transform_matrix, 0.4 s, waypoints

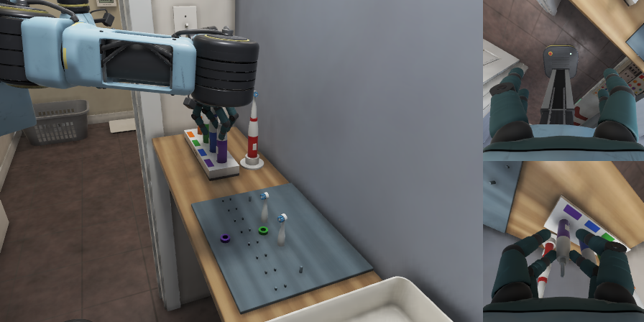R 480 -255 134, 18 -1 -98, -1 100 -1, 35, tips 19 -26 131, 19 26 131, -19 15 130, -19 -17 130. L 285 -36 277, 0 0 -100, 0 -100 0, 112, tips 19 66 131, 19 -66 131, -19 -66 131, -19 66 131. Base. Camera -175 -763 494, 73 48 -48, 56 -83 2
right matrix: -0.983 -0.007 0.182 0.480 -0.009 1.000 -0.010 -0.255 -0.182 -0.011 -0.983 0.134; gripper: 0.035; thumb: 0.019 -0.026 0.131; index: 0.019 0.026 0.131; middle: -0.019 0.015 0.130; ring: -0.019 -0.017 0.130
left matrix: 1.000 0.000 -0.004 0.285 0.000 -1.000 0.003 -0.036 -0.004 -0.003 -1.000 0.277; gripper: 0.112; thumb: 0.019 0.066 0.131; index: 0.019 -0.066 0.131; middle: -0.019 -0.066 0.131; ring: -0.019 0.066 0.131
base: 0.000 0.000 0.000

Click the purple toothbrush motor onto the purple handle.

right matrix: -0.984 -0.007 0.180 0.478 -0.009 1.000 -0.011 -0.254 -0.180 -0.012 -0.984 0.140; middle: -0.019 -0.003 0.122; ring: -0.019 0.002 0.122
left matrix: 1.000 0.000 -0.002 0.283 0.000 -1.000 0.001 -0.035 -0.002 -0.001 -1.000 0.278
